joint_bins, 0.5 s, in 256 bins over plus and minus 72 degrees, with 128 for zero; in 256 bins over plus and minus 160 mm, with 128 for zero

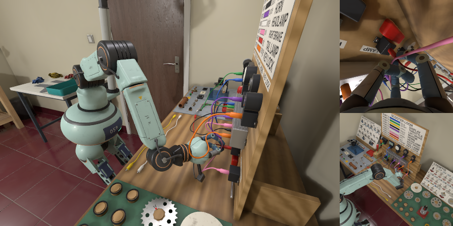R joints 25 58 85 -74 -74 -71, 656 -69 906, 71 68 -17, -71 69 -18, 18, tips 0 29 101, 11 3 143, -11 2 142. Torso joints 268. Base. Camera 658 -554 1305, -35 80 -48, 92 38 -4

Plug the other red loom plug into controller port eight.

128 128 128 128 128 128 53 128 128 129 129 131 131 129 130 131 128 128 128 128
